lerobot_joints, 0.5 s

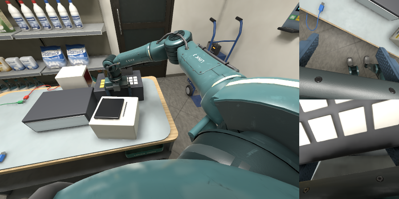R joints 94 31 -116 69 -81 68 67, 574 -234 88, 5 -3 -100, -51 -86 0, 105. L joints 121 54 -96 104 -79 87 36, 480 230 372, 34 -10 -93, -27 -96 0, 99. Torso joints 479. Base. Head -40 45. Camera 87 -50 540, 54 -46 -70, -64 -77 0
{"right_j1.pos": 94.1, "right_j2.pos": 31.4, "right_j3.pos": -115.8, "right_j4.pos": 69.4, "right_j5.pos": -80.9, "right_j6.pos": 68.0, "right_j7.pos": 66.5, "right_grip.pos": 95, "left_j1.pos": 121.5, "left_j2.pos": 53.5, "left_j3.pos": -96.3, "left_j4.pos": 104.2, "left_j5.pos": -79.0, "left_j6.pos": 87.0, "left_j7.pos": 35.7, "left_grip.pos": 90, "t1.pos": 479.3, "forward.pos": 0.0, "left.pos": 0.0, "turn_left.pos": 0.0, "pan.pos": -40.1, "tilt.pos": 44.9}

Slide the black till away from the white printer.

{"right_j1.pos": 93.0, "right_j2.pos": 29.8, "right_j3.pos": -115.3, "right_j4.pos": 61.9, "right_j5.pos": -81.7, "right_j6.pos": 67.1, "right_j7.pos": 62.2, "right_grip.pos": 95, "left_j1.pos": 121.2, "left_j2.pos": 52.8, "left_j3.pos": -96.5, "left_j4.pos": 103.4, "left_j5.pos": -79.1, "left_j6.pos": 86.9, "left_j7.pos": 35.6, "left_grip.pos": 90, "t1.pos": 479.2, "forward.pos": 0.2, "left.pos": -0.1, "turn_left.pos": 0.0, "pan.pos": -39.9, "tilt.pos": 44.9}
